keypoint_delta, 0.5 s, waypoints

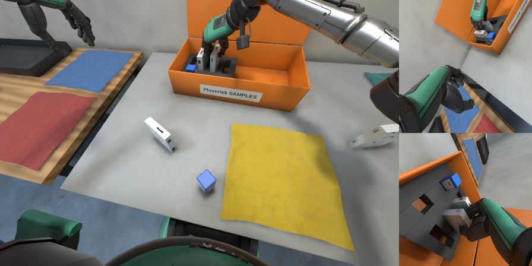R 46 277 508, 12 89 43, -97 1 23, 15, tips 16 33 124, 21 63 125, 4 63 125, -12 62 122, -28 61 109. L -308 150 350, -20 97 15, -60 0 -80, 45, tips 14 -16 124, 21 -77 125, 4 -77 125, -12 -77 122, -28 -79 109. Base. Head 12 44. Camera 359, -5 86 51, 100 6 0

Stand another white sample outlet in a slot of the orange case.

R501499499507501499493501502t500496500i500505500m500503500r500503500l500503500 L500500500497500496503500503t500500500i500500500m500501500r500501500l500500500
